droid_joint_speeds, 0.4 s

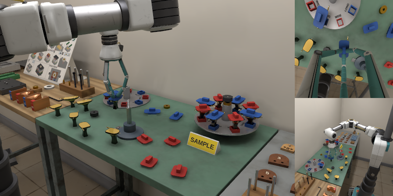R joints 98 25 -100 97 -88 82 -14, 487 -1 97, 1 -1 -100, -8 -100 1, 8, tips 0 -11 199, 10 7 199, -8 5 199. Torso joints 326. Base. Camera -133 -880 496, 63 69 -36, 73 -68 -3

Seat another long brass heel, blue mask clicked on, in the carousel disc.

[-0.03, -0.11, 0.04, -0.34, 0.01, 0.02, -0.95, 1.00, 0.000, 0.000, 0.000, 0.000, 0.000, 0.000, 0.000, 0.000, 0.000, 0.000, 0.000, 0.000, 0.000]
